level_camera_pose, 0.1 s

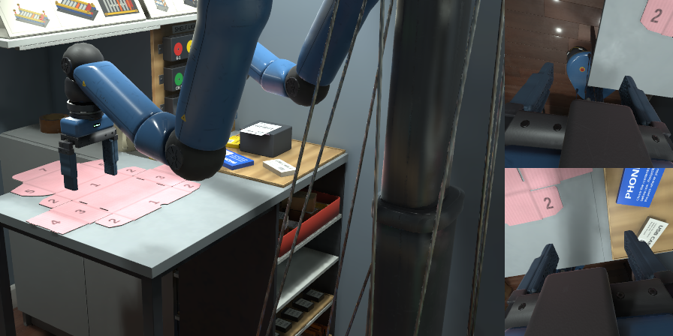R -76 453 1664, 0 100 0, 56 0 83, 94. L -310 455 1223, 0 100 0, 56 0 83, 94. Base. Camera 627, 1 33 94, 100 -2 0
R481613666500600500556500583094 L423614556500600500556500583094 B500500500

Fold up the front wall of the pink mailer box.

R482613666500600500556500583094 L423613556500600500556500583094 B510512510
